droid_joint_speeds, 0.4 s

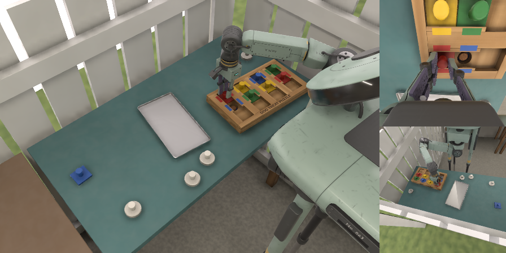R joints 76 108 -77 116 -69 94 -46, 630 -104 66, 0 0 -100, -100 2 0, 21. Torso joints 568. Base. Camera -24 569 996, 50 -38 -78, -61 -80 0

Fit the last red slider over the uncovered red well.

[0.00, 0.00, 0.00, -0.01, 0.00, 0.00, 0.00, 0.74, 0.000, 0.000, 0.000, 0.000]
